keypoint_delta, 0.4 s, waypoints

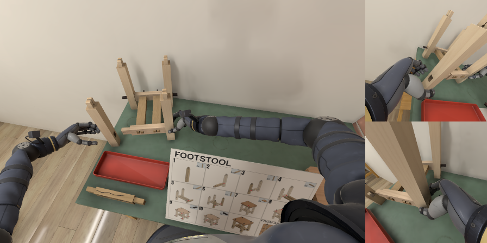R -54 626 433, -71 70 -9, -8 4 100, 30, tips 14 23 124, 23 68 126, 5 68 125, -10 43 56, -22 42 51. L -363 614 379, 89 45 6, 7 -1 -100, 54, tips 15 -12 124, 21 -81 125, 4 -82 125, -12 -82 122, -27 -84 109. Base. Head -14 54. Camera 717, 0 81 59, 100 0 0

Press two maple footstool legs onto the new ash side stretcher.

R500499500499500514501499485t505535487i498481494m500484493r500500500l501500500 L501506514504492496505490505t500501500i500500500m500500500r500500500 B500500500
